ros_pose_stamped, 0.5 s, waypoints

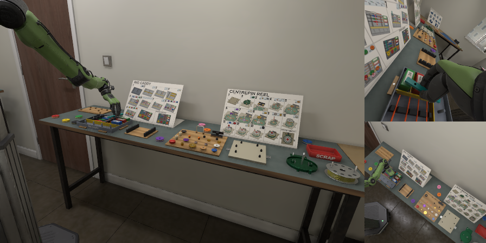R 377 -535 72, -3 -2 -100, -87 -49 3, 10, tips 15 33 124, 24 58 125, 7 58 125, -11 43 56. Base. Camera -921 -417 455, 86 -40 -32, -41 -91 3
pose: {position: {x: 0.3773, y: -0.5350, z: 0.0725}, orientation: {x: 0.864, y: -0.503, z: -0.009, w: 0.014}}
gripper: {position: 0.0100}
thumb: {thumb_x: 0.0149, thumb_y: 0.0332, thumb_z: 0.1240}
index: {index_x: 0.0244, index_y: 0.0582, index_z: 0.1255}
middle: {middle_x: 0.0066, middle_y: 0.0581, middle_z: 0.1254}
ring: {ring_x: -0.0107, ring_y: 0.0428, ring_z: 0.0559}
base: {forward: 0.0000, left: 0.0000, turn_left: 0.000}

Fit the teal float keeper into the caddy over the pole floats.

pose: {position: {x: 0.3768, y: -0.5359, z: 0.0726}, orientation: {x: 0.864, y: -0.503, z: -0.009, w: 0.016}}
gripper: {position: 0.0000}
thumb: {thumb_x: 0.0158, thumb_y: 0.0415, thumb_z: 0.1217}
index: {index_x: 0.0228, index_y: 0.0538, index_z: 0.1244}
middle: {middle_x: 0.0061, middle_y: 0.0537, middle_z: 0.1241}
ring: {ring_x: -0.0108, ring_y: 0.0428, ring_z: 0.0558}
base: {forward: -0.0002, left: 0.0000, turn_left: 0.213}
